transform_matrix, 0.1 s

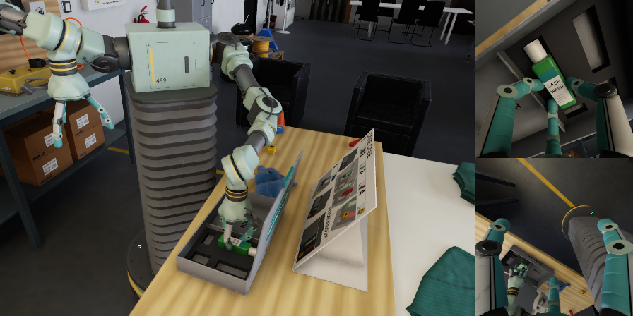R 395 -312 332, 0 0 -100, -86 50 0, 142, tips 0 -82 147, 71 41 147, -71 41 147. L 624 56 35, 6 -3 -100, 74 -67 7, 36, tips 0 29 146, 21 -14 145, -19 -14 144. Base. Camera 1294 -207 737, -80 31 -51, 34 94 4
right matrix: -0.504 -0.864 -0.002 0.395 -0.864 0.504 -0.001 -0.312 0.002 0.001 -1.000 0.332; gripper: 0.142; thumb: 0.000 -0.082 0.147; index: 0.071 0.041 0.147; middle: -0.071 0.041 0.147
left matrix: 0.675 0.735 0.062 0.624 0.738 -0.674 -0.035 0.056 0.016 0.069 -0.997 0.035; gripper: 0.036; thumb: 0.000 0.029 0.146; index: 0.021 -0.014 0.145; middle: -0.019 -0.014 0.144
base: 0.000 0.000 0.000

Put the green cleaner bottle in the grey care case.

right matrix: -0.504 -0.864 -0.002 0.395 -0.864 0.504 -0.002 -0.311 0.003 0.000 -1.000 0.332
left matrix: 0.676 0.735 0.058 0.623 0.737 -0.675 -0.035 0.056 0.014 0.067 -0.998 0.034; gripper: 0.021; thumb: 0.000 0.021 0.144; index: 0.016 -0.008 0.143; middle: -0.017 -0.008 0.143
